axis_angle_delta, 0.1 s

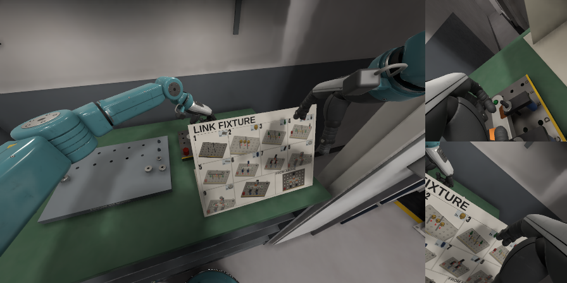R 405 -208 297, 0 0 -100, 100 0 0, 96, tips 15 -12 123, 21 106 124, 4 106 125. L 626 54 116, 1 0 -100, -52 86 0, 14, tips 17 -27 106, 17 -68 108, 6 -44 74. Base. Camera 154 2 497, 72 2 -69, 3 -100 0

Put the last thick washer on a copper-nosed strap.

right position: 0.0 0.0 0.0
left position: -2.7 5.2 0.2; rotation: -0.01 0.32 -0.95 1.6; gripper: 1.4; thumb: 0.0 0.0 0.0; index: 0.0 0.0 0.0; middle: 0.0 0.0 0.0
base: 0.0 0.0 0.0
